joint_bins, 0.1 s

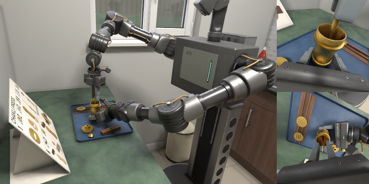R joints 116 32 -126 99 -65 18 128, 548 -289 140, 0 0 -100, -43 90 0, 22. L joints 66 -10 -100 65 -9 -13 -105, 550 -290 24, 32 -83 -46, -93 -36 0, 63. Torso joints 669. Camera 867 647 577, -49 -78 -38, -86 51 5

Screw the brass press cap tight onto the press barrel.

135 126 126 127 127 135 91 50 128 128 128 128 128 128 128 124 128
